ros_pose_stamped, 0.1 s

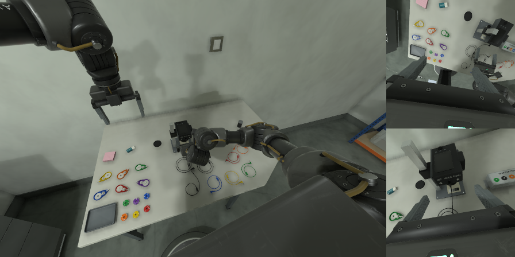R 559 -183 140, 80 -8 -60, -10 -99 0, 110. L 562 52 410, 0 0 -100, 0 -100 0, 110. Camera 125 -32 728, 64 -27 -72, -39 -92 0
right_pose: {position: {x: 0.5586, y: -0.1832, z: 0.1399}, orientation: {x: 0.893, y: -0.046, z: 0.448, w: 0.023}}
right_gripper: {position: 0.1100}
left_pose: {position: {x: 0.5616, y: 0.0517, z: 0.4095}, orientation: {x: -1.000, y: 0.000, z: 0.000, w: 0.000}}
left_gripper: {position: 0.1100}

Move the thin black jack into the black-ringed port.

right_pose: {position: {x: 0.5595, y: -0.1815, z: 0.1395}, orientation: {x: 0.888, y: -0.046, z: 0.456, w: 0.022}}
right_gripper: {position: 0.0700}
